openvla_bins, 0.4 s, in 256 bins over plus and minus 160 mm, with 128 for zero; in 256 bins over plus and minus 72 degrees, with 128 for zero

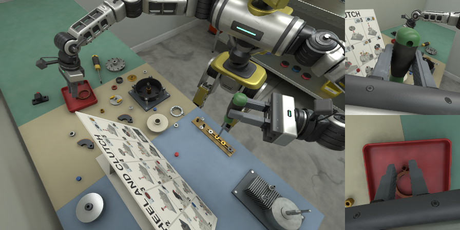R -419 -94 700, -30 70 65, -66 -64 39, 21. L 150 -18 397, -94 -27 19, 33 -78 54, 31. Base. Camera 594, 5 -55 -83

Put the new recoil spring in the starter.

155 114 101 128 121 116 49 128 128 128 128 128 128 0 128 128 128
